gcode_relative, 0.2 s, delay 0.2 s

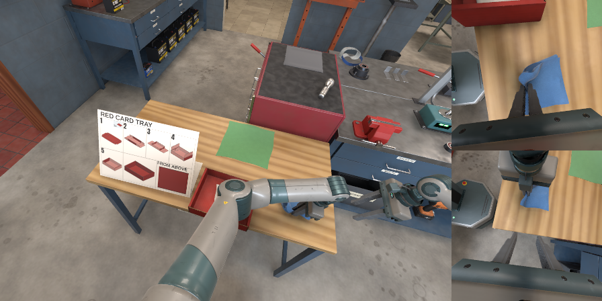R 652 -259 927, 4 33 -94, 100 5 6, 52. L 627 -64 816, 5 18 -98, 100 4 6, 8. Base. Camera 181 186 1650, 62 12 -78, 29 -95 8

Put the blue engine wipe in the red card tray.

T2 G91 G1 X-0.3 Y-0.6 Z0.0 A0.0 B0.0 C0.0 S4.0
